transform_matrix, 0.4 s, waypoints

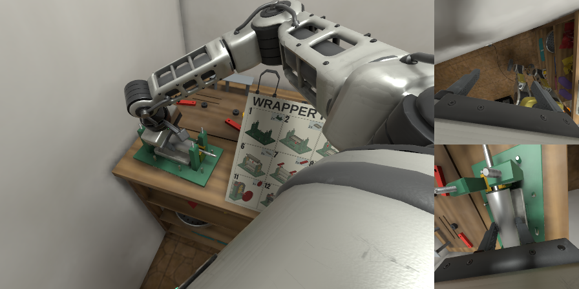R 469 -191 896, 13 -27 -96, -42 86 -29, 39. L 263 307 1148, 0 0 -100, 0 -100 0, 110. Base. Head -40 51. Camera 99 -49 1341, 48 -40 -78, -64 -77 0
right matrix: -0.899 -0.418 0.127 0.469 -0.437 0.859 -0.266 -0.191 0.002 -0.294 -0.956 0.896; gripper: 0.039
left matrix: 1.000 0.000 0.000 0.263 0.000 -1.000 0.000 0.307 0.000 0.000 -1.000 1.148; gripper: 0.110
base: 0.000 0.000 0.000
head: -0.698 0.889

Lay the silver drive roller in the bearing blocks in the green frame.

right matrix: -0.897 -0.422 0.130 0.470 -0.441 0.858 -0.261 -0.190 -0.001 -0.292 -0.956 0.895; gripper: 0.052
left matrix: 1.000 0.000 0.000 0.263 0.000 -1.000 -0.001 0.307 0.000 0.001 -1.000 1.148
